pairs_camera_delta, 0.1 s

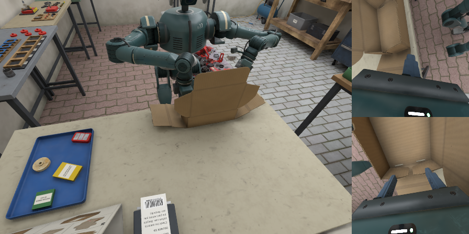R 33 -60 782, 0 68 73, 23 71 -66, 76. L 295 -185 888, -46 81 36, 15 -33 93, 0. Base. Camera 618, 1 -68 -73

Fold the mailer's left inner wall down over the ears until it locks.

R: position x=-1 y=+6 z=+4 rotation rx=+0.1 ry=-0.2 rz=+0.2 grip=+1 | L: position x=+40 y=+7 z=+25 rotation rx=-10.8 ry=+8.7 rz=+2.5 | base forward=+0 left=+0 turn_left=+0.0
